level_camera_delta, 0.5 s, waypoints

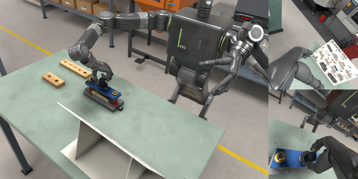R -137 680 902, 1 100 -1, 88 0 47, 36, tips 15 21 124, 24 72 125, 6 72 125, -10 41 66, -21 39 59. L 291 448 635, -88 47 -4, -25 -40 88, 96, tips 15 12 123, 21 -106 124, 4 -106 125, -13 -107 122, -28 -104 102. Base. Camera 816, 3 63 77, 100 -5 0

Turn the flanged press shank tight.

R500501500501434502500t500499500m500500500r500500499l501500500 L501499500500500500500 B500500500
